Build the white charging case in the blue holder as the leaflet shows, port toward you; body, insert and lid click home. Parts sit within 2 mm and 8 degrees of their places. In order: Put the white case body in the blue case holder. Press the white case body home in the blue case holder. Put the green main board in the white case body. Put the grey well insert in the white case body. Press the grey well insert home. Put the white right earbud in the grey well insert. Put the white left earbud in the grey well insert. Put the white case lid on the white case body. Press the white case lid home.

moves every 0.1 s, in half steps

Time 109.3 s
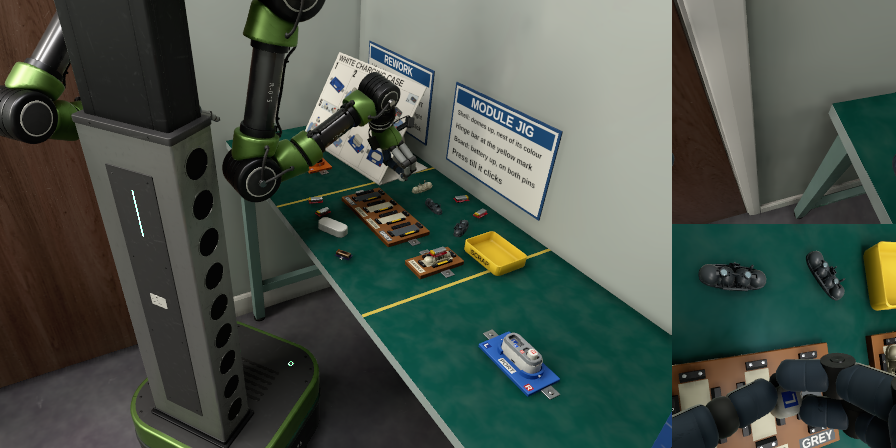C533 R545659540547585476533458416005t500488629i512505629m488515630e456633497 L392652615488557581599500515126t500575645i512426647m488426647e346599491

R567502368486586486500
R565502364486584483500
R564500361487582481500
R564500356488578480500
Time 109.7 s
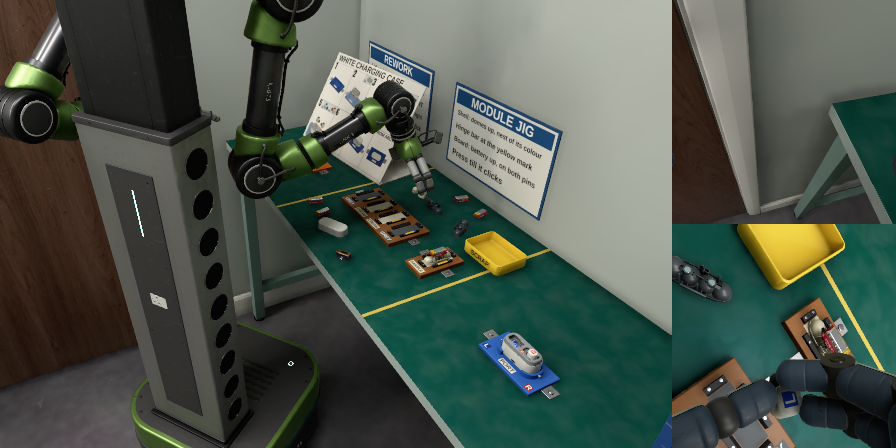C533 R555659518536579451489451414005t500488629i512505629m488515630e456634502 L392652615488557581599500515126t500575645i512426647m488426647e346599491

R562502352488576480500
R560502348488574477500
R558502344488570477500
R558502338488566477500
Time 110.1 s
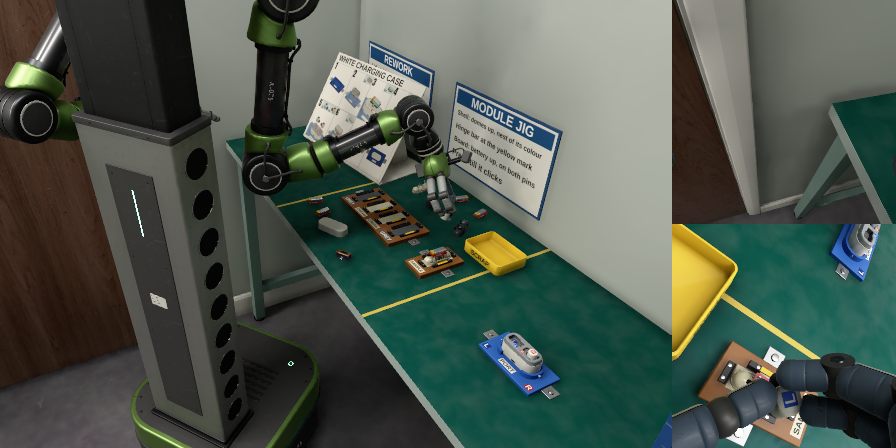C533 R565659494522572435451450429005t500488629i512505629m488515630e461635508 L392652615488557581599500515126t500575645i512426647m488426647e346599491

R556502334489562478500
R553502331491558480500
R551502330490554481500
R551502327491552482500
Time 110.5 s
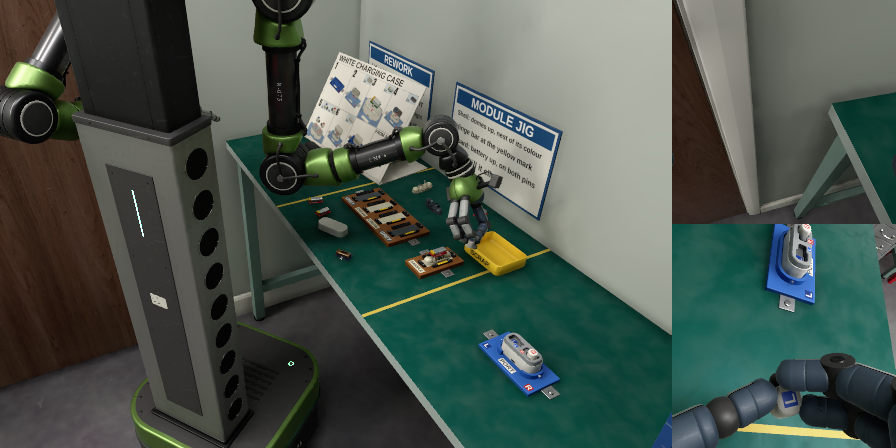C533 R573659467507568427426454451005t500488629i512505629m488515630e472637511 L392652615488557581599500515126t500575645i512426647m488426647e346599491

R551502327491548485500
R551502324493544486500
R551508324494542492500
R547524329497538497500
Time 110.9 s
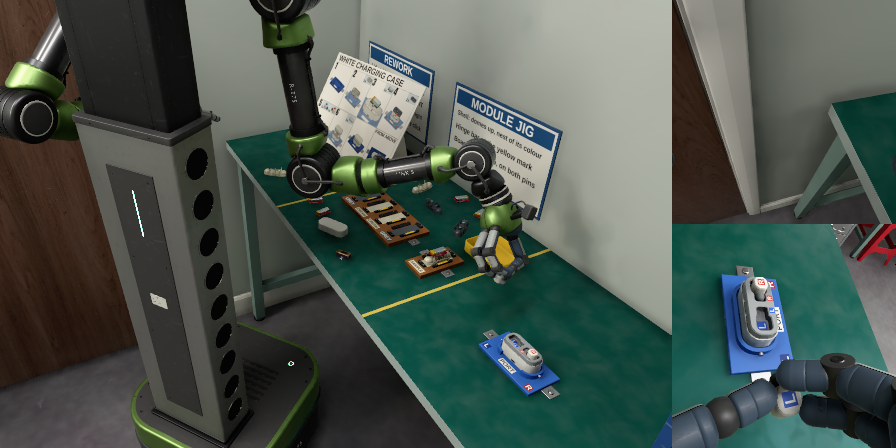C533 R581660440492565424414458472005t500488629i512505629m488515630e488636507 L392652615488557581599500515126t500575645i512426647m488426647e346599491

R543542341499532504500
R522562378502522504500
R501572420
R490558461498504499500
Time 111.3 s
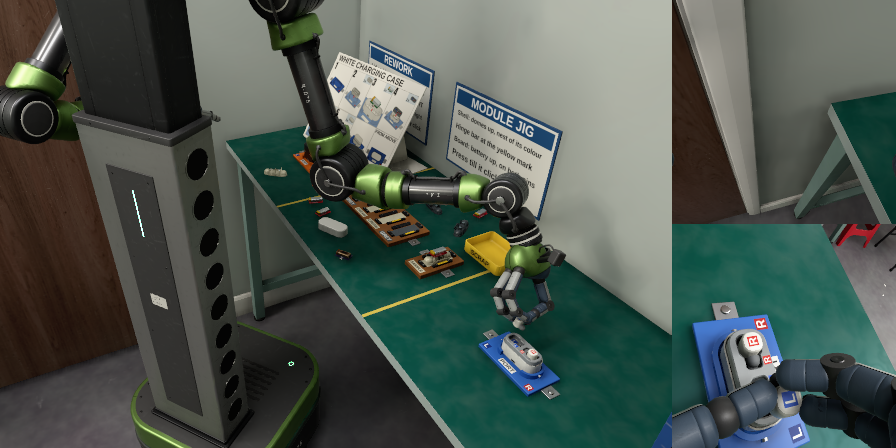C533 R584670421481565427412456483005t500488629i512505629m488515630e502632498 L392652614487557581599500515126t500575645i512426647m488426647e346599491

hold
hold
hold
hold
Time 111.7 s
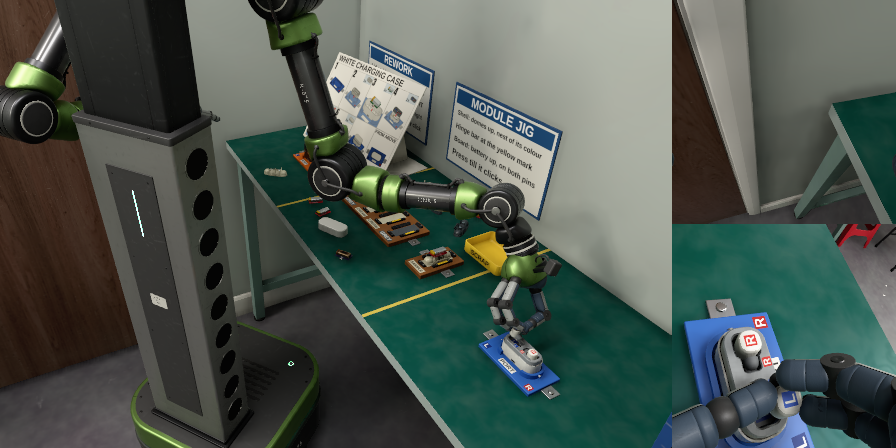C533 R583672420482565426411457483005t500488629i512505629m488515630e501633498 L392652615487557581599500515126t500575645i512426647m488426647e346599491

hold
R499498502501496498500
R500498503502492494500
R502498504502488491500
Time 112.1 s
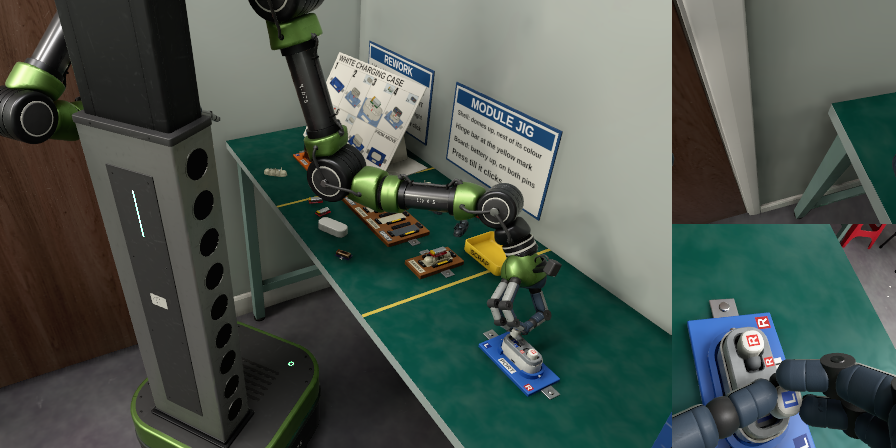C533 R584673420485566426411458481005t500488629i512505629m488515630e501633498 L392652614487557581599500515126t500575645i512426647m488426647e346599491

R502498507502484488500
R502500507502486491500
R502504504
R500508503500496497500
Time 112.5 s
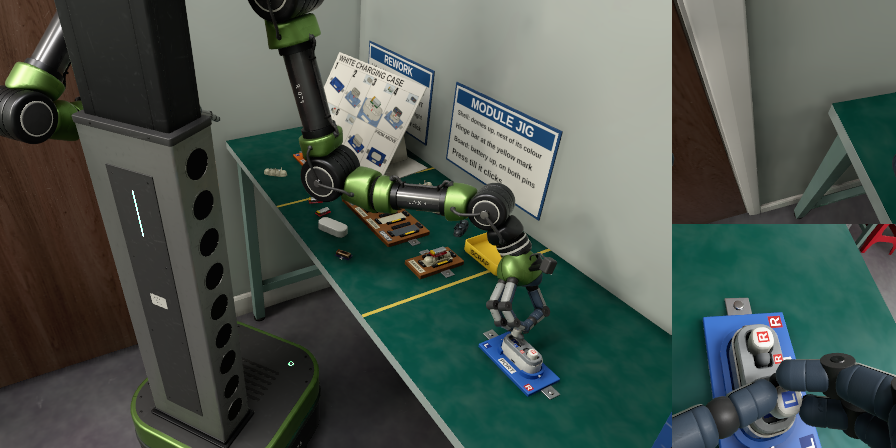C533 R584673421493567426411462475005t500488629i512505629m488515630e497634499 L392652614487557581599500515126t500575645i512426647m488426647e346599491

R500512503
R499512502
R499512502
R499512502
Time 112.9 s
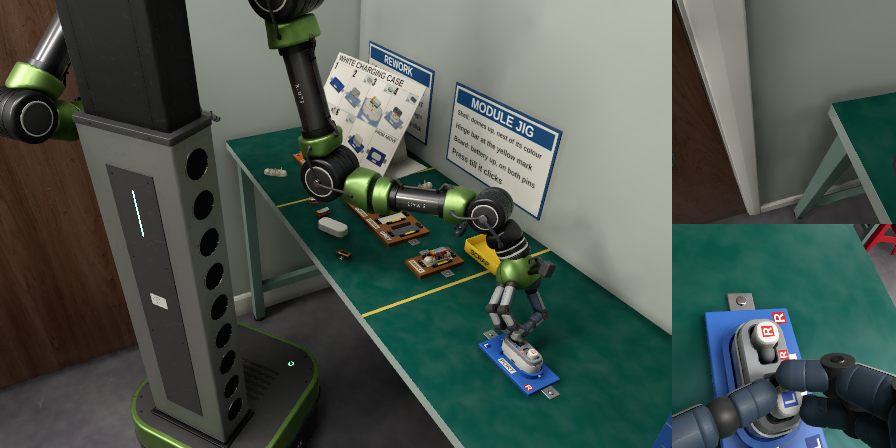C533 R584675421493567426411462474005t500488629i512505629m488515630e497634499 L392652614487557581599500515126t500575645i512426647m488426647e346599491

R499512502
R499510502
hold
hold
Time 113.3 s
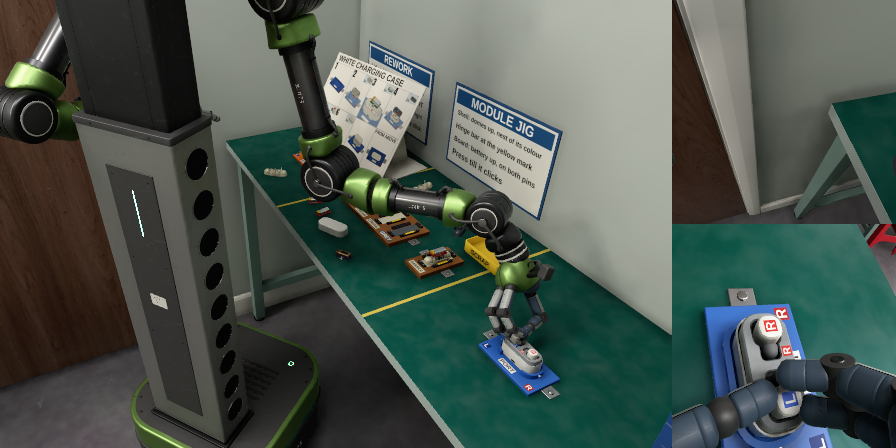C533 R584677421493566426411462474005t500488629i512505629m488515630e497634499 L392652614487557581599500515126t500575645i512426647m488426647e346599491

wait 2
Rm500496499
Rt500501500m500499500
Rt500499500i500501500m500501500
Rt500497500i500503500m500502499
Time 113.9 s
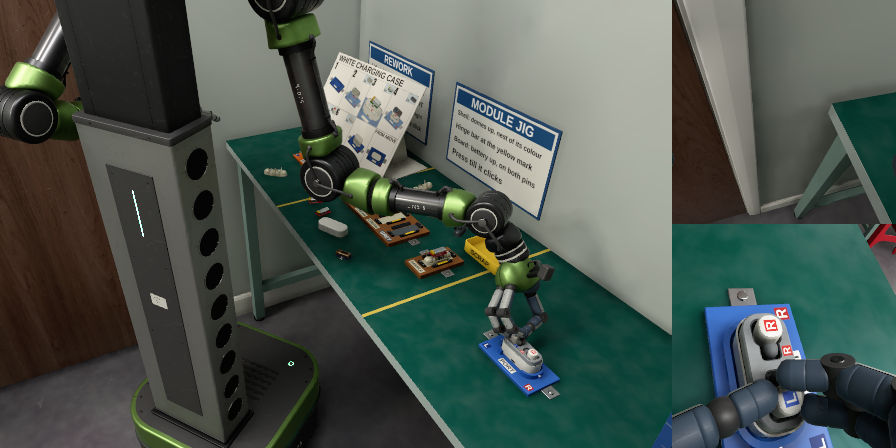C533 R584677421493567426411462474005t500488629i512505629m488516631e497634499 L392652614487557581599500515126t500575645i512426647m488426647e346599491

Rt500496500i500504500m500503499
Rt500495500i500505500m500504499
Rt500493501i500509501m500504500
Rt500493501i500509501m500501500
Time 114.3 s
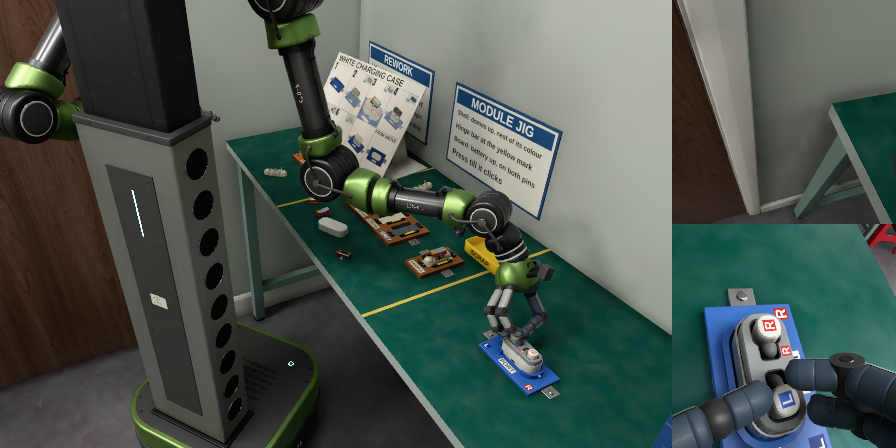C533 R584677421493567426411462474013t500485628i512510629m488520630e497634499 L392652614487557581599500515126t500575645i512426647m488426647e346599491

Rt500493502m500498501
hold
Rt500495502
R500492500t500495502m500499500
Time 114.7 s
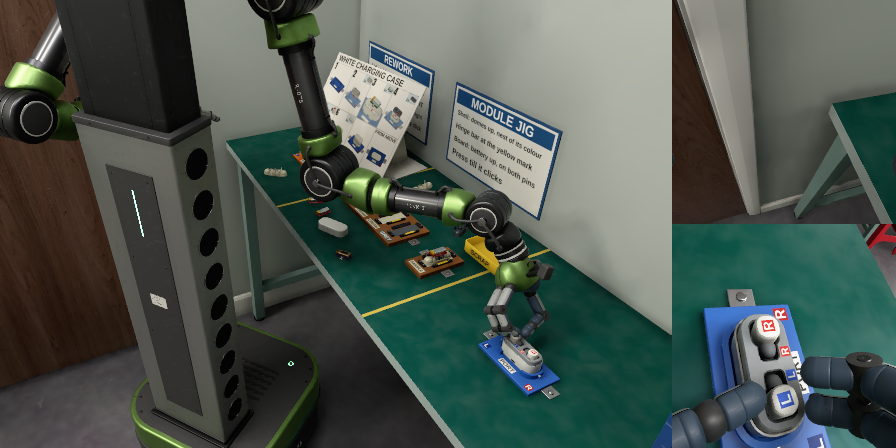C533 R584676421493567426411463474019t500482628i512517630m488518631e497634499 L392652615488557581599500515126t500575645i512426647m488426647e346599491

R500482500
R500472500t500495503
R500466500t500501501
R499472502t500503500
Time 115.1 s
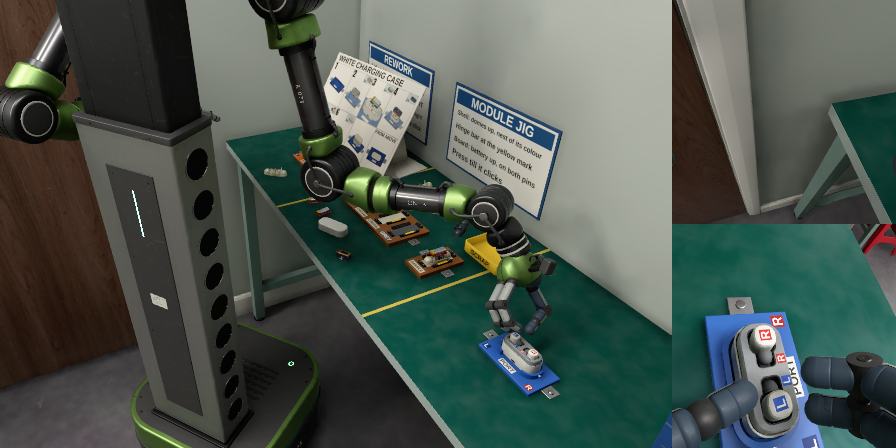C533 R584673421493567426411462474023t500477631i512517630m488518631e497634499 L392652614487557581599500515126t500575645i512426647m488426647e346599491

Rt500504499
hold
hold
hold
R507470514503498503500
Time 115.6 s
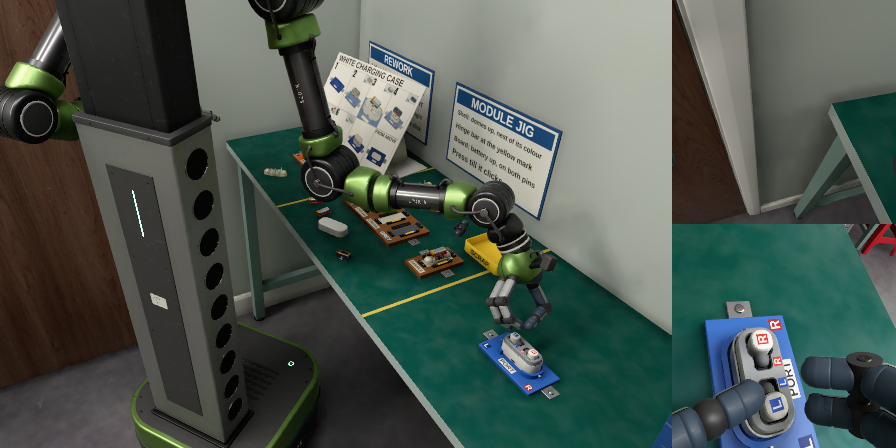C533 R584671421493567426411462474019t500481630i512517630m488518631e497634499 L392652614487557581599500515126t500575645i512426647m488426647e346599491

R513442531506496505500t500496500i500504501m500504500
R504418568512488507500t500488500i500513501m500512500
R486416602518482512500t500480508i500521509m500520508
R468434634523474516500t500475515i500521514m500521514
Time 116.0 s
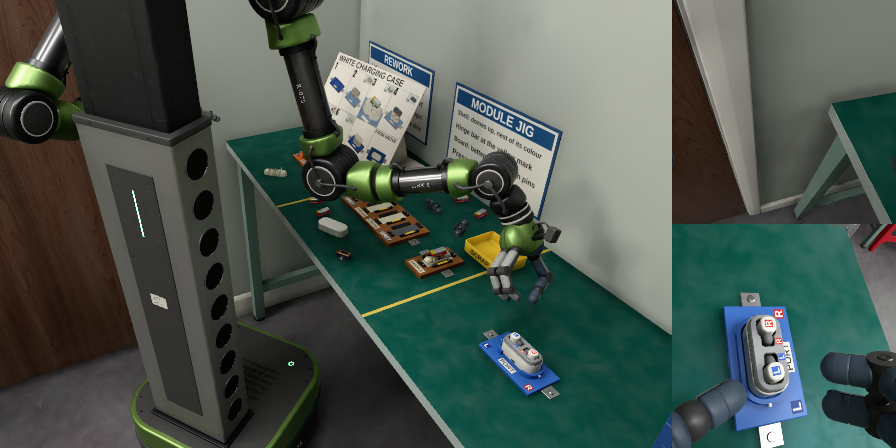C533 R585660431495571430415460466048t500467634i512532636m488532635e498634500 L392652614487557581599500515126t500575645i512426647m488426647e346599491

R454456654526470519500t500474514i500522513m500522513
R447480666527466517500i500515507
R444494669527462517500i500511503m500511503
R444500669527456514500i500506501
